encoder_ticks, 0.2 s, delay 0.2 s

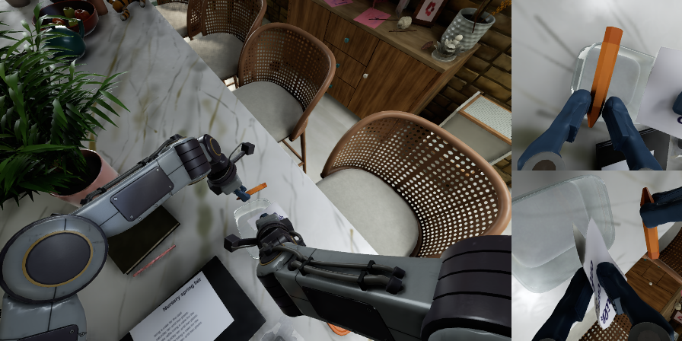R joints 147 -10 43 125 34 9 105, 382 -44 151, 58 5 -81, 77 29 57, 2. L joints 114 3 47 65 30 -53 108, 467 10 143, -14 -41 -90, -90 -33 29, 12. Torso joints 553. Base. Camera 226 -5 680, 49 -4 -87, -8 -100 0
3717,1930,2537,3468,2434,2148,3247,2,3340,2087,2580,2792,2386,1443,3280,12,553,0,0,2048

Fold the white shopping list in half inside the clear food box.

3702,1917,2533,3458,2434,2157,3252,4,3341,2089,2581,2797,2387,1445,3280,0,553,0,0,2048
